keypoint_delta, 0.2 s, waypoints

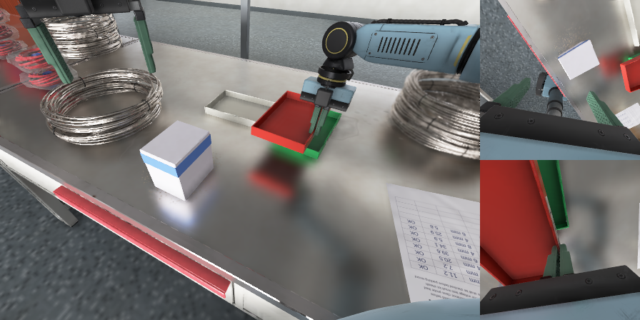R 198 352 472, -10 98 -15, 85 0 -53, 3. L -200 138 339, 0 100 0, 95 0 31, 110. Camera 456, 0 70 71, 100 0 0

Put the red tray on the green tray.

R527502535504500500496500504 L500500500
